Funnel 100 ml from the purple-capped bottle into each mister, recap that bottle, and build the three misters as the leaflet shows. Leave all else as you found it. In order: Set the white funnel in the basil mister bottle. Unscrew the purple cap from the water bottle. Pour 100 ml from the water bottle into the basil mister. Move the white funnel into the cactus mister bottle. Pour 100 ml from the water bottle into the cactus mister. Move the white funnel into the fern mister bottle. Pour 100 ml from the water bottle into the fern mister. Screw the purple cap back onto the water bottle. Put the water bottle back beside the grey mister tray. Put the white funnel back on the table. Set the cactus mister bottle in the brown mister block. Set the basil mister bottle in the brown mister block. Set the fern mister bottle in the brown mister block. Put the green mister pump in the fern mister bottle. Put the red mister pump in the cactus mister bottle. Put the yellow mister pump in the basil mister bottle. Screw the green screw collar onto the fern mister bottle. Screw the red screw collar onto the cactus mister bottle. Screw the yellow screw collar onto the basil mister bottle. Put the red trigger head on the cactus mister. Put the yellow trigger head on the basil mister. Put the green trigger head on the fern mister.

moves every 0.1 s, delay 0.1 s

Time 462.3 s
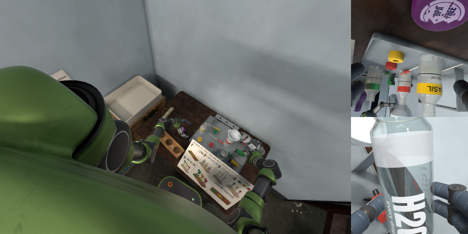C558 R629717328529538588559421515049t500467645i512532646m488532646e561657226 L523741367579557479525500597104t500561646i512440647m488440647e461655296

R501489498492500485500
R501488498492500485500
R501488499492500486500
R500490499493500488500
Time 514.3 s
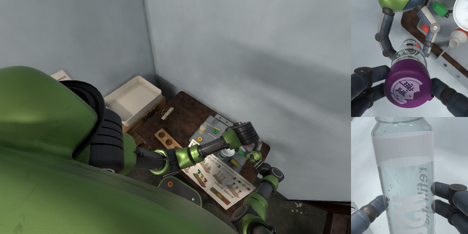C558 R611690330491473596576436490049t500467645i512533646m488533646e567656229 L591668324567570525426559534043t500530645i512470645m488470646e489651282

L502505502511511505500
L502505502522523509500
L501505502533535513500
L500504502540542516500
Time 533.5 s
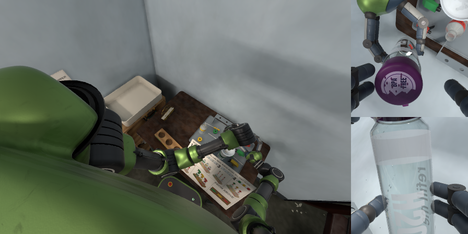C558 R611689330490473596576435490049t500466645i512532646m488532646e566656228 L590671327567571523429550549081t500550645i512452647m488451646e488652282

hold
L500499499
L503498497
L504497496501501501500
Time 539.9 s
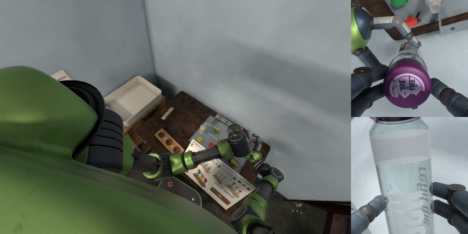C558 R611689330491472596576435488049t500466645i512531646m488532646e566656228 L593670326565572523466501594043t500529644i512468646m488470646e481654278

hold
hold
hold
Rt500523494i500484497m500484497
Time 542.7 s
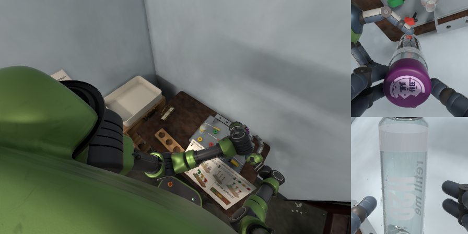C558 R611691326490473596576435490076t500453645i512546647m488546646e566656227 L593666328561575524466498594043t500529644i512469646m488470646e484653279

R501507473 L489489561499490527500
R501504482 L482497568497490529500
L476503571496492528500
L470507571495494525500
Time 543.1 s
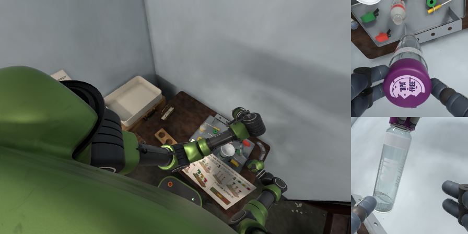C558 R612693318490473596576435490076t500453645i512546647m488546646e563657225 L589664347535590527458489590043t500529644i512469646m488470646e498646287

L467510569494497522500
L464512568494500518500
L462515566493503515500
L460518565493506512500
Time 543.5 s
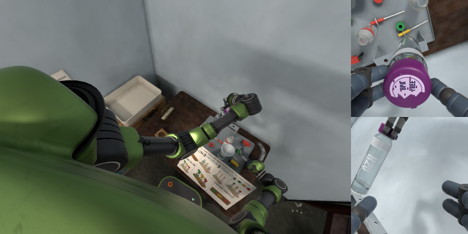C558 R612693317490473596576435490076t500453645i512546647m488546646e563657224 L577669371510597520459485590043t500529644i512469646m488470646e506638301

L459521563493509510500
L459526562493512507500
L460529561493515504500
L462535559493517501500
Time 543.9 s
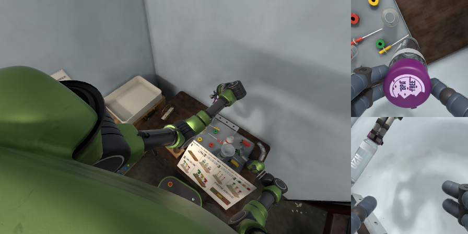C558 R612693317490473596576435490076t500453645i512546647m488546646e563657224 L566675388502599512469489595043t500529644i512469646m488470646e504635310

L466540556494518500500
L471548550495518498500
L476552542496517498500
L484547530497513498500
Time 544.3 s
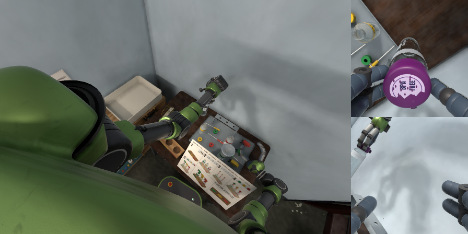C558 R612693317490473596575435490076t500453645i512546647m488546646e563657224 L556689406503600504488496599043t500529644i512469646m488470646e499632320

L490538517499509499500
L496523507500505499500
hold
Lt500475491i500523494m500524492
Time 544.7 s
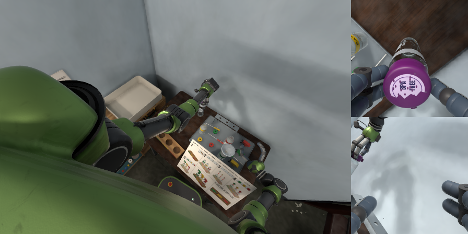C558 R612693317490473596575435490076t500453645i512546647m488546646e563657224 L553701412504600501498499600043t500529644i512469646m488470646e498628326

L499500499
hold
hold
hold
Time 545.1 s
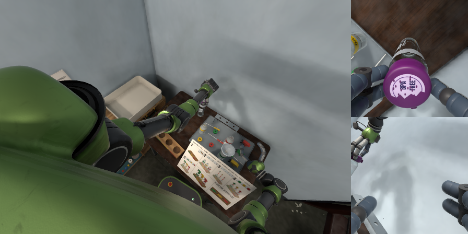C558 R612693317490473596576435490076t500453645i512546647m488546646e563657224 L553701412504600502499498600043t500529644i512469646m488470646e498628326

hold
L499502499
L500506499499500501500
L500512500499500502500
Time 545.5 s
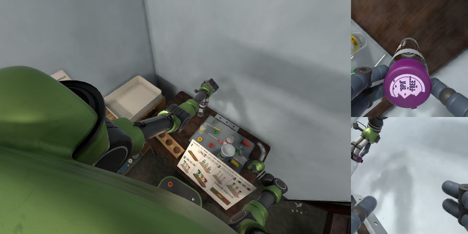C558 R612693317490473596575435490076t500453645i512546647m488546646e563657224 L553702412504600502499498600043t500529644i512469646m488470646e498628326

L501516501498500503500
L500516500
L500513499
L499509498
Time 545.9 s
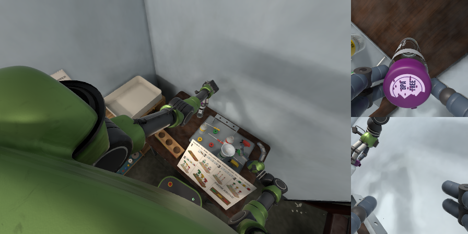C558 R612693317490473596576435490076t500453645i512546647m488546646e563657224 L553707412502600500498500600043t500529644i512469646m488470646e503620331

L498506498t500481494i500517496m500518495
L498502498t500493499i500506499m500506499
Lt500501500i500499500m500499500
Lt500502500i500498500m500498500
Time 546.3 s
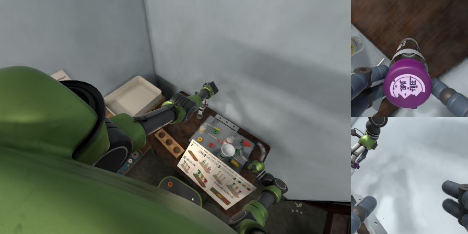C558 R612693317490473596575435490076t500453645i512546647m488546646e563657224 L554709413502600500499500600044t500530645i512468646m488469646e504617333

Lt500503500i500497500m500497500
Lt500503500i500496500m500496500
Lt500514500i500488500m500488500
Lt500514500m500488500
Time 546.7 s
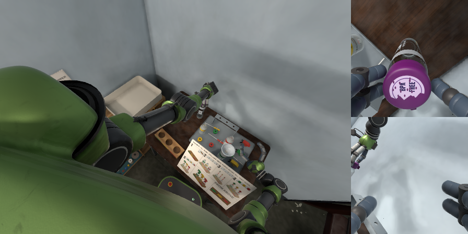C558 R612693317490473596576435490076t500453645i512546647m488546646e563657224 L554709412502600500499500600056t500536645i512463646m488464646e504616333

hold
Lt500505500
Lt500502501
hold
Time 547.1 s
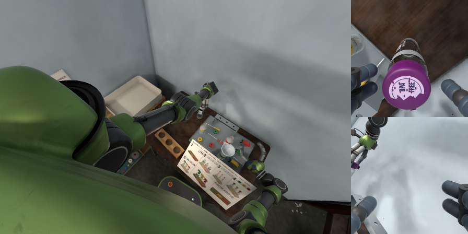C558 R612693317490473596575435490076t500453645i512546647m488546646e563657224 L554709412502600500499500600075t500546645i512455646m488455646e504616333

hold
hold
hold
hold
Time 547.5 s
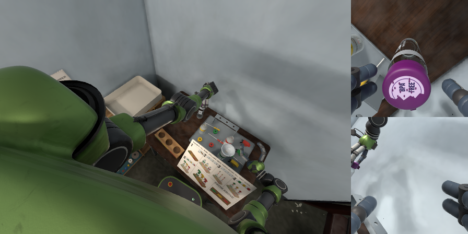C558 R612693317490473596576435490076t500453645i512546647m488546646e563657224 L554709412502600500499500600076t500547646i512455646m488455646e504616333

hold
L498497497
hold
hold
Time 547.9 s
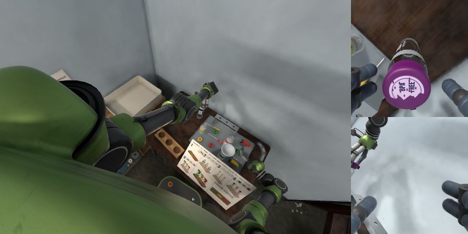C558 R612693317490473596576435490076t500453645i512546647m488546646e563657224 L554709412502600500499500600076t500547646i512455646m488455646e504617333

hold
hold
hold
R496501500500496495500t500492500i500509499m500508500 L498492499
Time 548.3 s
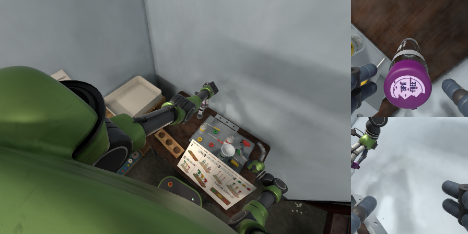C558 R612693317490473596576435490076t500453645i512546647m488546646e563657224 L554709412502600500499500600076t500547646i512455646m488455646e504618332

R492502500501491489500t500486500i500514499m500514500 L498486498
R489502500502484479500i500513500 L498478498
R488502501502477470500 L498474498
R488501501503472463500m500503500 L499479498
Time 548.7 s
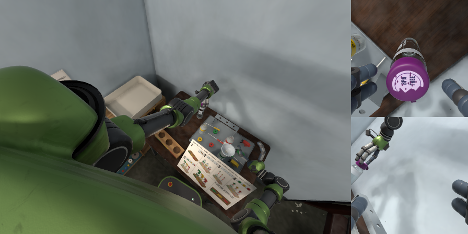C558 R609694317477474594567426496101t500440645i512558647m488558646e566656225 L554705412502600500498500600076t500547646i512455646m488455646e502622330

R489500501503469459500
R488499501503468458500
R488498502502467457500
R487497502502467457500
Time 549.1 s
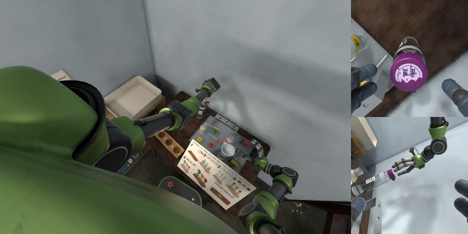C558 R605695317440490579528404509104t500439645i512560647m488560646e573654231 L554701412502600500499500600076t500547646i512455646m488455646e500625328

R487497502503468457500
R487497502503468458500
R486497502503468458500
R485497503503468458500
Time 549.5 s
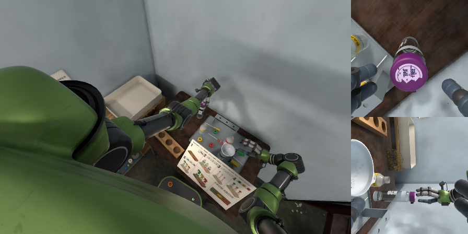C558 R600695317417526550473404505104t500439645i512560647m488560646e574653236 L554701412502600500499500600076t500547646i512455646m488455646e500625328

R484498503503468457500
R483498502503468457500
R483499502503468458500
R482500502503468458500
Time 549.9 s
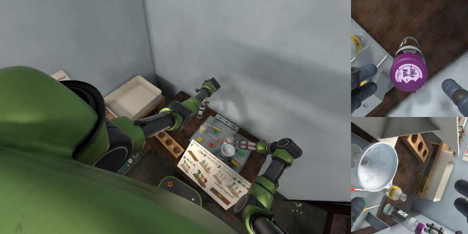C558 R595696317426563523434427486104t500439645i512560647m488560646e568654236 L554701412501600500499500600076t500547646i512455646m488455646e500625328

R481501502503468458500
R481503501503468458500
R481506501503468458500
R481510500503468458500
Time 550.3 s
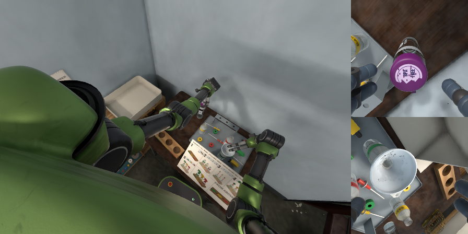C558 R591697318452587506418458461104t500439645i512560647m488560646e562656234 L554701412502600500499500600076t500547646i512455646m488455646e500625328

R482514500503469460500
R486516499503474467500
R490516499502481475500
R495512499502488485500
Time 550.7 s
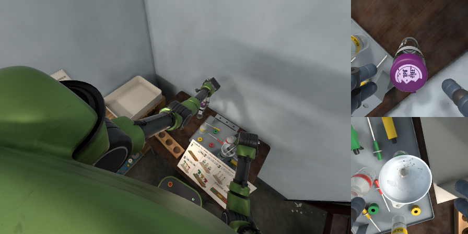C558 R587702318491600499425492434104t500439645i512560647m488560646e555657225 L554701412502600500499500600076t500547646i512455646m488455646e501625328

hold
hold
hold
R499500499
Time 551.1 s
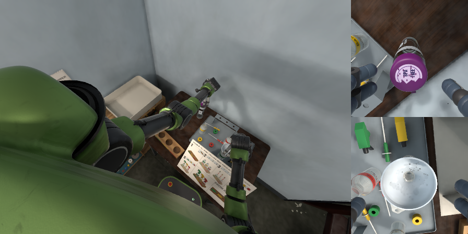C558 R587704318500600500430500429104t500439645i512560647m488560646e553658221 L554701412502600500499500600076t500547646i512455646m488455646e501624328

hold
hold
hold
R500500499 L499499499
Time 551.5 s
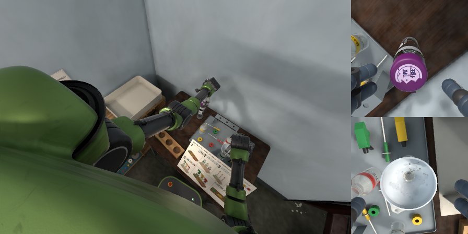C558 R587704318500600500430500429104t500439645i512560647m488560646e553658221 L554701412502600500499500600076t500547646i512455646m488455646e501625328

L500499500
L500499500
R500500499
hold
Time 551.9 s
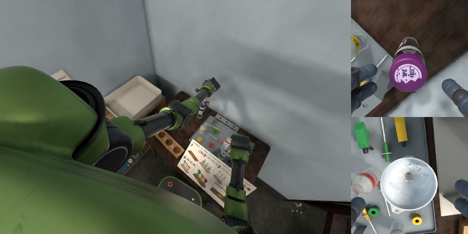C558 R587704318500600500430500429104t500439645i512560647m488560646e553658221 L554701412501600499499501600076t500547646i512455646m488455646e501624329

hold
R499506499
R499513499500501500500
R499524500
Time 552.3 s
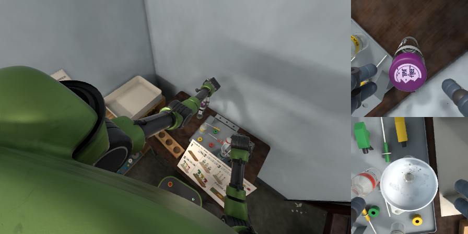C558 R587706318500600500430500429104t500439645i512560647m488560646e553658221 L554701412502600500499500600076t500547646i512455646m488455646e501624329

R500530500
R499527500
R499520500
R499511499
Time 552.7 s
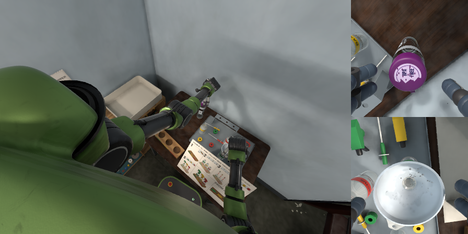C558 R587714318500600500429500429104t500439645i512560647m488560646e553658221 L554701412502600500499500600076t500547646i512455646m488455646e501624329

hold
hold
Rt500505500i500496500m500495500
Rt500506500i500495500
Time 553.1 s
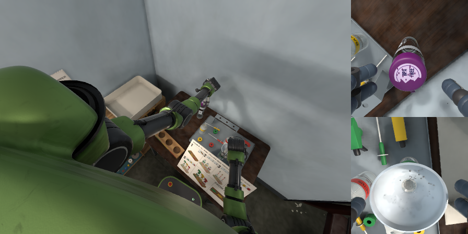C558 R587716318500600500429500429103t500440645i512560647m488559646e553658221 L554701412502600500499500600076t500547646i512455646m488455646e501624329

Rm500494500
Rt500506500i500495500m500494500
Rt500506500i500495500m500494500
Rt500506500i500495500m500494500
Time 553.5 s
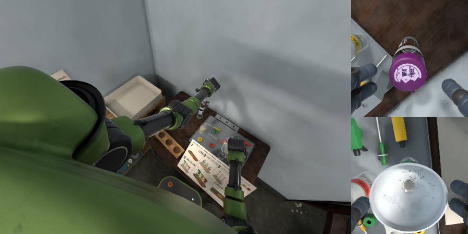C558 R587716318500600500429500429090t500446645i512554647m488553646e553658221 L554701412502600500499500600076t500547646i512455646m488455646e501624329

Rt500506500i500495500m500494500
Rt500506500i500495500m500494500
Rt500500501i500495500m500499500
Rt500501500i500499500m500499500
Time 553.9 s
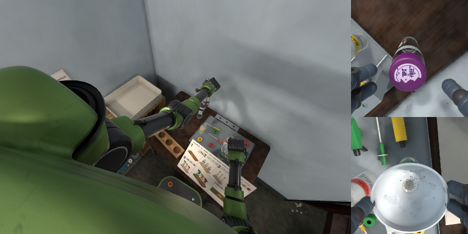C558 R587716318500600500429500429082t500451645i512549647m488549646e553658221 L554701412502600500499500600076t500547646i512455646m488455646e501624329

Rt500506500i500497500m500495500
Rt500512499i500495500m500492500
R500498500t500514499i500492500m500490500
R500493500i500491500
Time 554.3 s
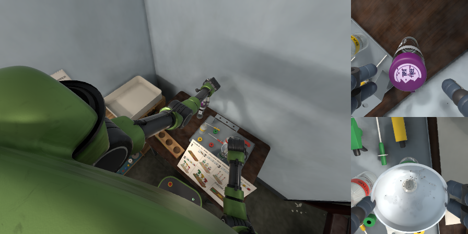C558 R587716318500600500429500429080t500452645i512549647m488549646e553658221 L554701412502600500499500600076t500547646i512455646m488455646e501624329

R499486499i500490500m500488500
R499477499t500512500
R499469499i500490500
R499469499
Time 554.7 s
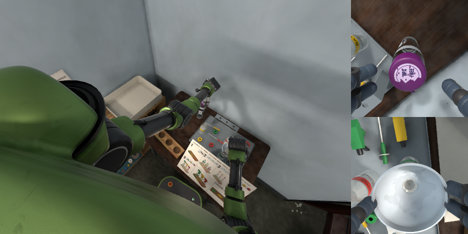C558 R587712318500600500429500429078t500453645i512548647m488548646e553658221 L554701412502600500499500600076t500547646i512455646m488455646e501624329

R499473499
R499483499
hold
R500496499
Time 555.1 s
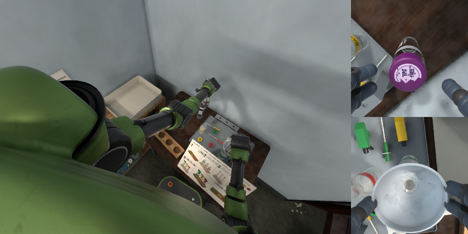C558 R587704318500600500429500429078t500453645i512548647m488548646e553658221 L554701412502600500499500600076t500547646i512455646m488455646e501624329

hold
hold
hold
R499490501499503504500 L497496493496498496500t500496500i500505500m500505500
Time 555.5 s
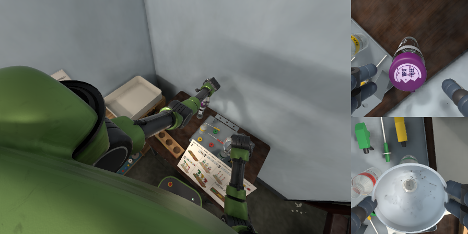C558 R587703318500600500429500429078t500453645i512548647m488548646e553658222 L554701412502600500499500600076t500547646i512455646m488455646e501624329

R498481502499506510500 L496492487492496491500t500488500i500512500m500512500
R496471508498513521500 L494484479484493482500i500512500m500512500
R493467512496518532500 L492477471477490473500t500488499i500512500m500512500
R490468517495523540500 L490473461472488466500t500497499i500502500m500502500
